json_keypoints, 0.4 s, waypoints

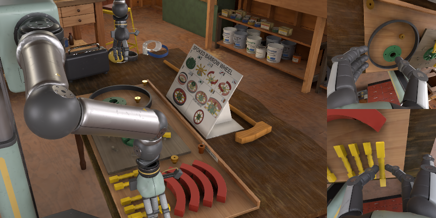R 274 -475 825, 1 -1 -100, -2 -100 1, 12, tips 0 -15 145, 23 93 137, 0 15 147, -23 95 135. L 476 408 958, -7 -23 -97, 6 -97 23, 64, tips 0 42 145, 23 -39 147, 0 -39 147, -23 -39 147. Base. Camera 20 -1168 1587, 34 80 -49, 92 -40 0
{"right": {"points": [273.2, -473.9, 944.7, 274.8, -458.8, 824.6, 274.0, -490.4, 824.8], "thumb": [0.0, -14.6, 144.7], "index": [23.0, 92.8, 137.3], "middle": [0.0, 14.7, 147.1], "ring": [-23.0, 95.1, 135.4]}, "left": {"points": [484.3, 435.7, 1074.7, 477.9, 367.3, 967.7, 473.3, 448.8, 948.7], "thumb": [0.0, 42.1, 145.0], "index": [23.0, -39.4, 146.7], "middle": [0.0, -39.4, 146.7], "ring": [-23.0, -39.4, 146.7]}, "base": [0.0, 0.0, 0.000]}

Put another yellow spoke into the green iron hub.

{"right": {"points": [303.6, -397.3, 982.3, 307.6, -388.8, 862.3, 302.2, -408.0, 862.4], "thumb": [0.0, -11.0, 143.2], "index": [23.0, 89.1, 139.4], "middle": [0.0, 7.8, 144.7], "ring": [-23.0, 92.8, 137.5]}, "left": {"points": [484.6, 436.3, 1074.3, 478.2, 367.5, 967.5, 473.5, 449.5, 948.2], "thumb": [0.0, 41.7, 145.0], "index": [23.0, -39.4, 146.9], "middle": [0.0, -39.4, 146.9], "ring": [-23.0, -39.4, 146.9]}}
